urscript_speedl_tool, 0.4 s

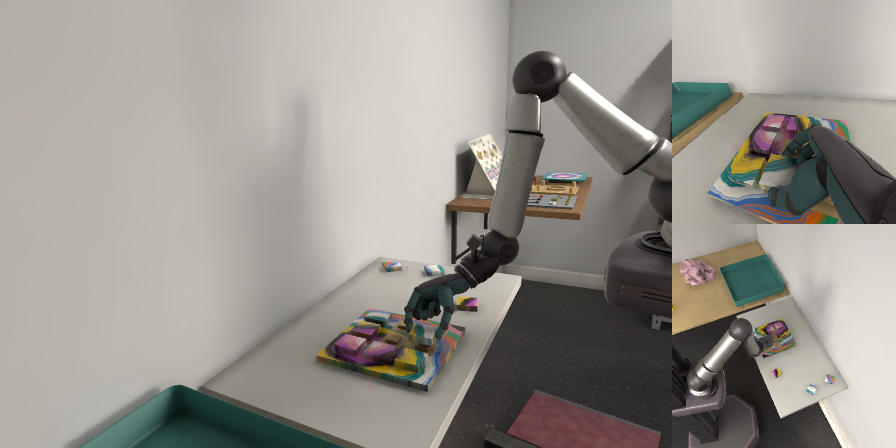R 153 469 859, -34 74 -58, -86 0 51, 29, tips 14 16 124, 15 75 125, 6 45 63, -10 43 55, -22 42 50. Camera 524, -2 26 96, 100 6 0

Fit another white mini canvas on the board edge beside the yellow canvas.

speedl(in_tool([-0.022, 0.000, 0.026, -0.01, 0.00, 0.02]), a=5)
rq_move(218)
set_thumb([0.000, 0.000, 0.000])
set_index([0.000, 0.000, 0.000])
set_middle([0.000, 0.000, 0.000])
set_ring([0.000, 0.000, 0.000])
set_little([0.000, 0.000, 0.000])
